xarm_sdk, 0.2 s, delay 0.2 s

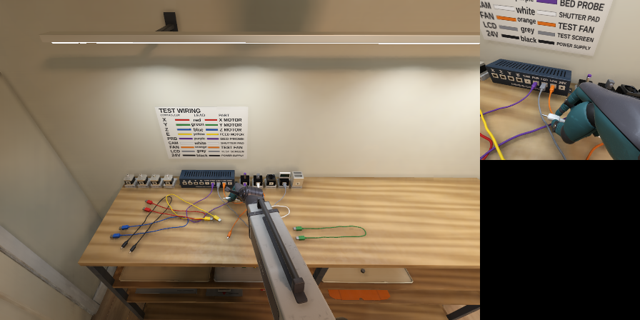R 693 -9 911, 22 46 -86, 89 -46 -1, 0, tips 16 39 121, 17 62 122, 7 32 71, -8 28 64, -17 31 56. Base. Camera 35 145 1704, 74 -23 -64, -30 -95 0
arm.set_servo_cartesian([692.8, -9.1, 910.8, -179.1, -30.5, 62.4])
arm.set_gripper_position(0)
arm.move_thumb(15.7, 39.0, 121.2)
arm.move_index(16.8, 61.6, 122.2)
arm.move_middle(6.7, 32.2, 71.1)
arm.move_ring(-7.6, 28.1, 64.4)
arm.move_little(-16.6, 30.7, 56.1)
base.move(0.0, 0.0, 0.0)

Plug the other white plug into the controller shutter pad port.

arm.set_servo_cartesian([735.0, 23.0, 914.1, -179.3, -31.2, 35.9])
arm.move_thumb(18.2, 55.1, 114.2)
arm.move_index(18.9, 44.8, 117.3)
arm.move_middle(6.8, 32.2, 71.0)
arm.move_ring(-7.8, 28.2, 63.2)
arm.move_little(-16.2, 30.8, 56.6)
base.move(-0.1, -0.1, 0.0)
